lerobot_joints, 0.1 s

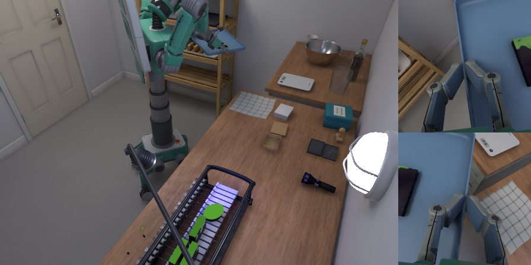R joints 165 19 39 142 -110 -47 -60, 430 -176 1157, 76 0 -64, 0 -100 0, 4. L joints 158 29 45 143 -111 -57 -65, 429 181 1158, 77 0 -64, 0 -100 0, 4. Torso joints 343. Base. Camera -347 -1741 1925, 27 72 -64, 93 -36 -1
{"right_j1.pos": 164.5, "right_j2.pos": 19.4, "right_j3.pos": 39.0, "right_j4.pos": 142.4, "right_j5.pos": -110.4, "right_j6.pos": -46.6, "right_j7.pos": -59.6, "right_grip.pos": 3, "left_j1.pos": 157.6, "left_j2.pos": 29.1, "left_j3.pos": 45.1, "left_j4.pos": 143.5, "left_j5.pos": -111.3, "left_j6.pos": -56.6, "left_j7.pos": -65.1, "left_grip.pos": 3, "t1.pos": 343.2, "forward.pos": 0.0, "left.pos": 0.0, "turn_left.pos": 0.0}

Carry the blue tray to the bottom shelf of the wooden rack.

{"right_j1.pos": 164.8, "right_j2.pos": 19.6, "right_j3.pos": 39.1, "right_j4.pos": 142.9, "right_j5.pos": -110.8, "right_j6.pos": -46.8, "right_j7.pos": -59.0, "right_grip.pos": 0, "left_j1.pos": 157.9, "left_j2.pos": 28.9, "left_j3.pos": 45.4, "left_j4.pos": 143.6, "left_j5.pos": -110.8, "left_j6.pos": -56.7, "left_j7.pos": -65.0, "left_grip.pos": 0, "t1.pos": 343.3, "forward.pos": 15.8, "left.pos": 62.7, "turn_left.pos": 6.9}
